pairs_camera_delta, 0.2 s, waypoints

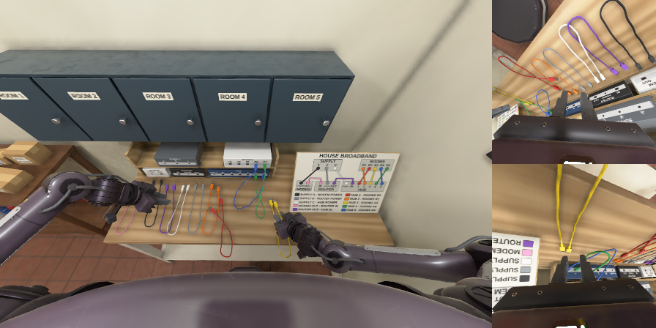R 142 223 704, -27 -8 96, -92 30 -23, 22. L -316 136 635, 33 30 90, -70 -56 44, 24. Base. Head 0 52. Camera 768, 0 -61 -79

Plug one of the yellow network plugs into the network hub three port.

R: position x=-10 y=-25 z=+16 rotation rx=+1.7 ry=+4.9 rz=+7.0 | L: position x=+0 y=+0 z=+0
